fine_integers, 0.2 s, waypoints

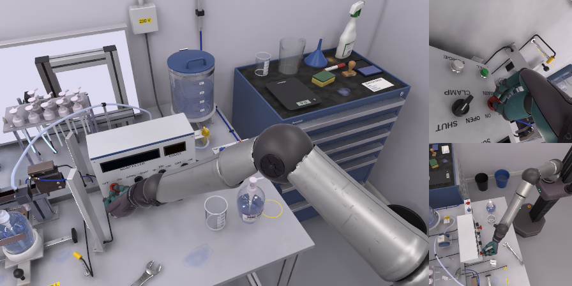R 695 458 1022, 94 27 -21, -32 54 -78, 4, tips 15 38 124, 24 58 127, 6 56 125, -10 43 56, -22 42 51. Camera 29 418 1756, 69 -28 -67, -37 -93 0
69548,45833,102191,-10131,14896,-4593,446,1538,3768,12390,2421,5779,12686,637,5649,12461,-1043,4306,5591,-2210,4212,5054

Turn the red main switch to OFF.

69616,45745,102181,-9381,14938,-3877,804,1535,3577,12389,2365,5983,12688,627,5817,12431,-1076,4345,5634,-2204,4101,5168
